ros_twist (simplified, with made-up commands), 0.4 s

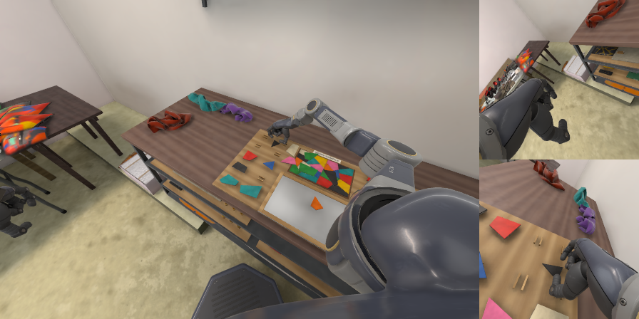R 599 -395 873, -7 15 -99, 88 47 1, 20, tips 16 23 106, 17 72 108, 6 43 74, -10 40 66, -21 39 60. L 432 420 1012, 0 0 -100, -98 -20 0, 31, tips 15 -15 108, 16 -79 109, 6 -43 74, -10 -40 66, -21 -39 59. Base. Camera 106 -26 1417, 61 -22 -76, -34 -94 0

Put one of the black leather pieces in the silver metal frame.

right_twist: {linear: {x: 0.001, y: 0.000, z: -0.022}, angular: {x: 0.01, y: 0.01, z: -0.01}}
right_gripper: {position: 0.020}
right_thumb: {thumb_x: 0.000, thumb_y: 0.000, thumb_z: 0.000}
right_index: {index_x: 0.000, index_y: 0.000, index_z: 0.000}
right_middle: {middle_x: 0.000, middle_y: 0.000, middle_z: 0.000}
right_ring: {ring_x: 0.000, ring_y: 0.000, ring_z: 0.000}
right_little: {little_x: 0.000, little_y: 0.000, little_z: 0.000}
left_twist: {linear: {x: 0.000, y: 0.000, z: 0.000}, angular: {x: 0.00, y: 0.00, z: 0.00}}
left_gripper: {position: 0.031}
left_thumb: {thumb_x: 0.000, thumb_y: 0.000, thumb_z: 0.000}
left_index: {index_x: 0.000, index_y: 0.000, index_z: 0.000}
left_middle: {middle_x: 0.000, middle_y: 0.000, middle_z: 0.000}
left_ring: {ring_x: 0.000, ring_y: 0.000, ring_z: 0.000}
left_little: {little_x: 0.000, little_y: 0.000, little_z: 0.000}
cmd_vel: {linear: {x: 0.000, y: 0.000}, angular: {z: 0.000}}
